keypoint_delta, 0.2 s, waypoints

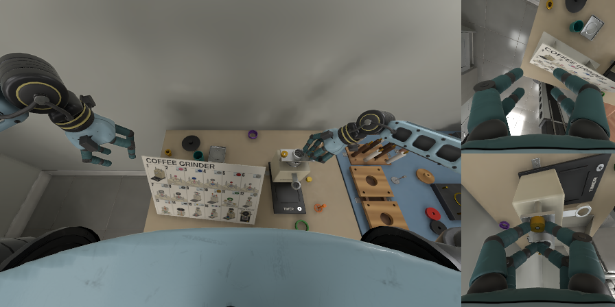R 298 567 308, -43 90 8, -18 1 -98, 17, tips 18 -17 130, 19 16 131, -19 3 127, -19 -6 127. L -297 399 214, 0 100 0, 94 0 35, 44, tips 19 30 131, 19 -30 131, -19 -31 131, -19 30 131. Base. Head 0 62. Camera 1525, 0 88 47, 100 0 0

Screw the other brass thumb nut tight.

R486496489544508518528508558t500527486i501458470m500471478r500529477 L500501500504499502496499498t500500500i500500500m500500500r500501500 B500500500 E500500
